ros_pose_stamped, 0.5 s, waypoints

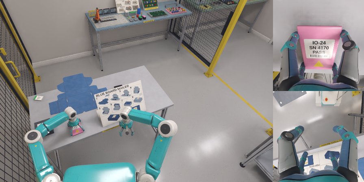R 407 -170 1024, 1 0 -100, 71 71 1, 99, tips 0 -56 123, 56 0 123, 0 56 123, -56 0 123. L 546 244 863, -1 1 -100, 93 -36 -1, 125, tips 0 72 122, 66 0 125, 0 -67 124, -70 0 124. Base. Camera -266 -123 2185, 67 -10 -74, -9 -99 5
right_pose: {position: {x: 0.4074, y: -0.1704, z: 1.0240}, orientation: {x: 0.384, y: 0.923, z: 0.002, w: 0.004}}
right_gripper: {position: 0.0990}
right_thumb: {thumb_x: 0.0000, thumb_y: -0.0562, thumb_z: 0.1233}
right_index: {index_x: 0.0561, index_y: 0.0000, index_z: 0.1234}
right_middle: {middle_x: 0.0000, middle_y: 0.0561, middle_z: 0.1234}
right_ring: {ring_x: -0.0561, ring_y: 0.0000, ring_z: 0.1234}
left_pose: {position: {x: 0.5459, y: 0.2443, z: 0.8633}, orientation: {x: -0.825, y: -0.565, z: 0.001, w: 0.005}}
left_gripper: {position: 0.1252}
left_thumb: {thumb_x: 0.0000, thumb_y: 0.0717, thumb_z: 0.1225}
left_index: {index_x: 0.0659, index_y: 0.0000, index_z: 0.1247}
left_middle: {middle_x: 0.0000, middle_y: -0.0669, middle_z: 0.1241}
left_ring: {ring_x: -0.0695, ring_y: 0.0000, ring_z: 0.1237}
base: {forward: 0.0000, left: 0.0000, turn_left: 0.000}

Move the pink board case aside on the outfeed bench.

right_pose: {position: {x: 0.4074, y: -0.1703, z: 1.0240}, orientation: {x: 0.384, y: 0.923, z: 0.002, w: 0.004}}
right_gripper: {position: 0.0995}
right_thumb: {thumb_x: 0.0000, thumb_y: -0.0565, thumb_z: 0.1233}
right_index: {index_x: 0.0565, index_y: 0.0000, index_z: 0.1234}
right_middle: {middle_x: 0.0000, middle_y: 0.0565, middle_z: 0.1234}
right_ring: {ring_x: -0.0565, ring_y: 0.0000, ring_z: 0.1234}
left_pose: {position: {x: 0.5415, y: 0.2417, z: 0.9031}, orientation: {x: -0.825, y: -0.565, z: 0.001, w: 0.004}}
left_gripper: {position: 0.1103}
left_thumb: {thumb_x: 0.0000, thumb_y: 0.0635, thumb_z: 0.1248}
left_index: {index_x: 0.0451, index_y: 0.0000, index_z: 0.1280}
left_middle: {middle_x: 0.0000, middle_y: -0.0443, middle_z: 0.1275}
left_ring: {ring_x: -0.0462, ring_y: 0.0000, ring_z: 0.1283}
base: {forward: -0.0002, left: 0.0000, turn_left: 0.000}
